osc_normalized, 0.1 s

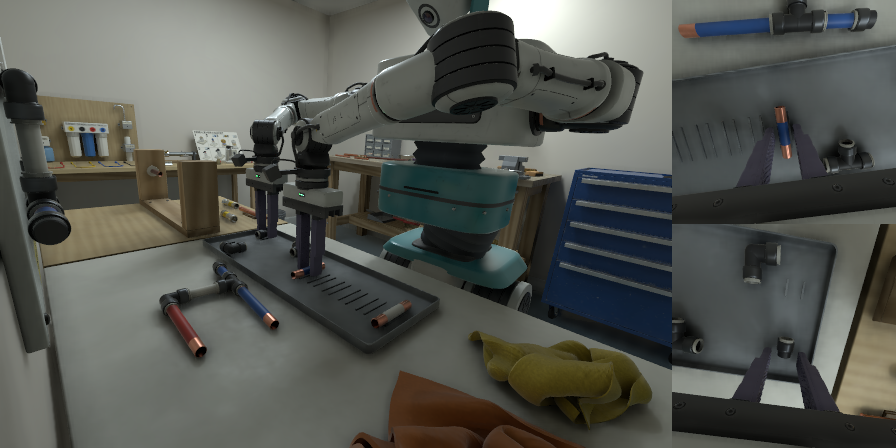R 276 -372 22, 0 0 -100, 3 -100 0, 40. L 331 -120 21, 0 0 -100, 1 -100 0, 29. Base. Camera 715 339 282, -68 -68 -27, -72 69 5

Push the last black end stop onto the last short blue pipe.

[0.000, 0.000, 0.000, 0.000, 0.000, 0.000, 1.00, 0.000, 0.000, 0.000, 0.000, 0.000, 0.000, 1.00, 0.000, 0.000, 0.000]
